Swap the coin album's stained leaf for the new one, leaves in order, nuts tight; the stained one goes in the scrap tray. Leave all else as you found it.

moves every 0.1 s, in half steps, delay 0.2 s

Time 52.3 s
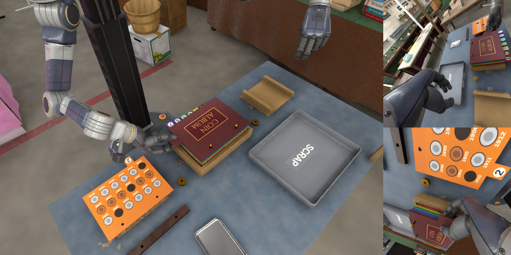C552 R479661362595511528490599497019t515530625i523564625m506564626r490540566l479539559e376653397 L583616416500600500524500597019t515470624i523436626m506436625r490460566l478461560e543594492

hold
Rt500506500i500496500m500494500
R500500500
R500498500504500494500t500506500i500495500m500494500e496498498
R498496500505500486500t500505500i500495500m500500499
R498496500509500478500t500505500i500495500
R498496500513500471500t500505500
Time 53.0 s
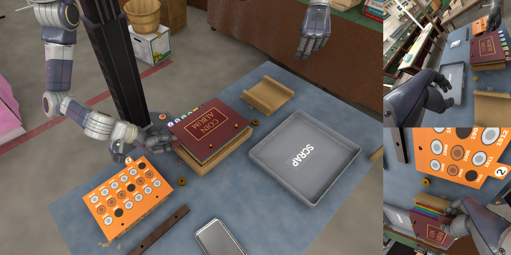C552 R480661362595509528492600498009t515535625i523560625m506559626r490540566l479539559e376652397 L583616416500600500524500597019t515470624i523436626m506436625r490460566l478461560e543594492

R498496500513500469500i500499500m500499500
R500498500511500471500t502518492i498490496m499491496r500500499l500500499
R500498502509500478500t505534481i496481491m499482491r500500497l500500498
R500498502507500484500t507544468i495474486m498477486l501500497
R498498502504500490500t507544470i496475487m498479488r500500497
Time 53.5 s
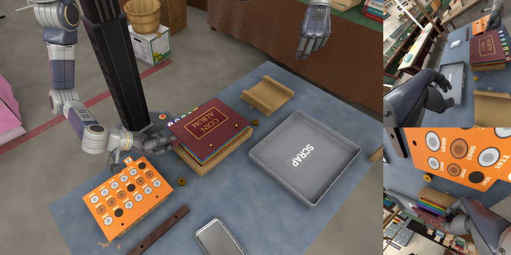C552 R479660361594482528516598508003t515541625i524557626m506559625r490540566l479539559e377657405 L583616416500600500524500597019t515470624i523436626m506436625r490460566l478461560e543594492

Rr500500497l501501497
Rt508544470m497478488r500500497
Rr500500497l500500498
Rr500500497l500500498
R498492502
